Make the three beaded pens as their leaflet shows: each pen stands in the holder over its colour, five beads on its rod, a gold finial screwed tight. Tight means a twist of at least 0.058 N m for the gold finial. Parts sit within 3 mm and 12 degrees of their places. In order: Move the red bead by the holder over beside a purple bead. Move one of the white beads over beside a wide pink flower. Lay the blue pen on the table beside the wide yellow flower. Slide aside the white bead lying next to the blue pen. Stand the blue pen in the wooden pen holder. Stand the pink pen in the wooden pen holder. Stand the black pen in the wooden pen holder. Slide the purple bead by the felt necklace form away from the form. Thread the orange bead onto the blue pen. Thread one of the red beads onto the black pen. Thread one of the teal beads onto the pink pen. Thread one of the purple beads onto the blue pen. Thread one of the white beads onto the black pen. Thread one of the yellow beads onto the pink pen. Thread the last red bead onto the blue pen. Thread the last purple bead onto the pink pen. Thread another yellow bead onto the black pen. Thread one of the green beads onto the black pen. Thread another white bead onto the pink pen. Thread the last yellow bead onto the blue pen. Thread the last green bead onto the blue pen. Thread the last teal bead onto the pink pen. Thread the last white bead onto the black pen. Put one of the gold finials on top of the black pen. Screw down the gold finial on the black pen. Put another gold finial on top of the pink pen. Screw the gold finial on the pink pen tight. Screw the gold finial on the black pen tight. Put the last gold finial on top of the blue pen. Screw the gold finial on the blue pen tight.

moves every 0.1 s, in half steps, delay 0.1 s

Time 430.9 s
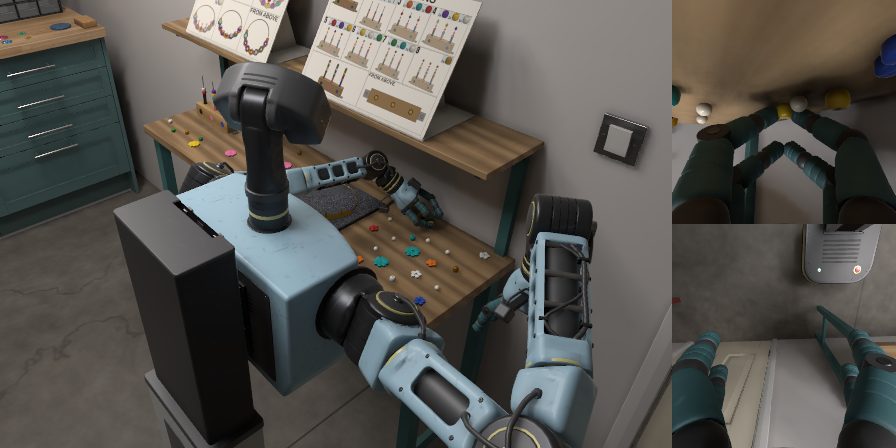C536 R568659396500600500435500576111t519434631i519566631m481566631r481434631e546632328 L565720563577560479526501597010t518513631i519488630m481493628r481507628e457679534

L466452519500494496500
L444448536500490496500
L424446551498484496500i500507497
L411448561499480494500
L405446569499478492500
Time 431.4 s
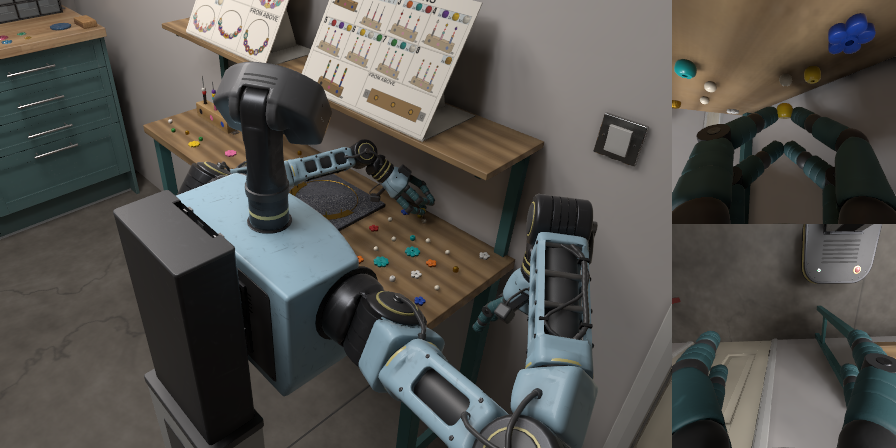C536 R568659396499600500435499576111t519434631i519566631m481566631r481434631e546632328 L558711568579559484520500598010t518513631i519488630m481493629r481507629e448677538

L400448570499478492500
L398446572499478492500
L400446572499478492500
L400448572499478492500
L400448572499478492500
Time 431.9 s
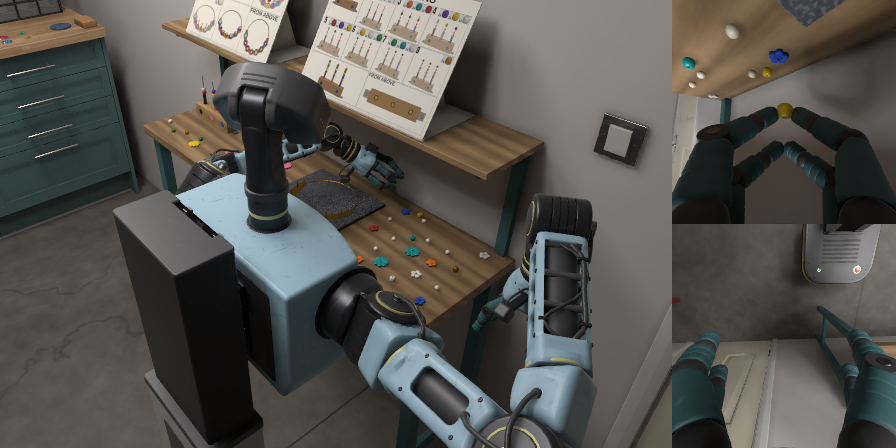C536 R568659396499600500435500576111t519434631i519566631m481566631r481434631e546632328 L536699585584554498502500600010t518513631i519488630m481493629r481507629e426672540

L400448572501478492500
L400446572501478492500
L400446570501478492500
L400446570501476494500
L400446570503476494500
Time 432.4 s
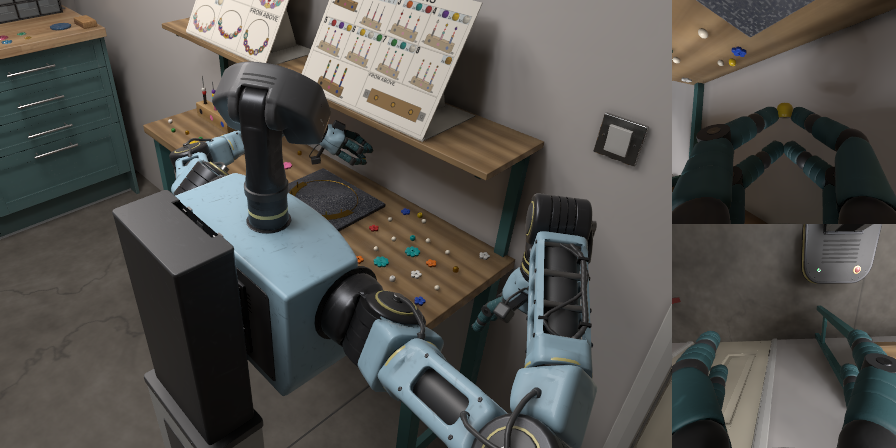C536 R568659396500600500435500576111t519434631i519566631m481566631r481434631e546632328 L515689600586549512486500599009t518513631i519488630m481493629r481507629e413665539

L400446572503476494500
L405450567503478492500
L431464547
hold
L487492509
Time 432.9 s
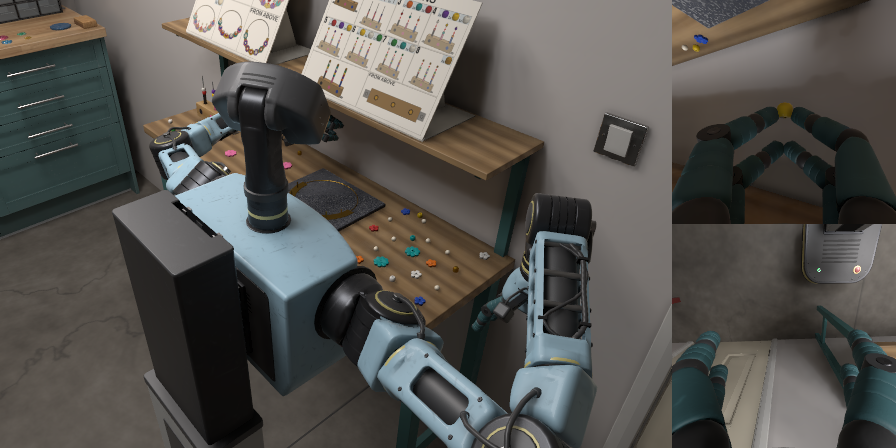C536 R568659396500600500435500576111t519434631i519566631m481566631r481434631e546632328 L498679613586545525472500596009t518513631i519488630m481493629r481507629e407659537

L498496502500498500500
hold
hold
hold
B500501500
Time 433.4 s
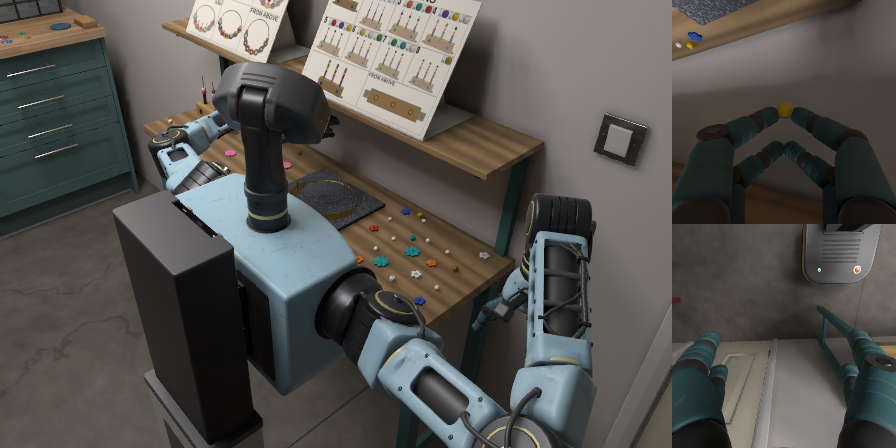C536 R568659396500600500435500576111t519434631i519566631m481566631r481434631e546632328 L496679615586545526471500596009t518513631i519488630m481493629r481507629e406658537

B500505500
B500512500
B500518500
B500524501
Lt500494497i500506498m500502499 B500530501
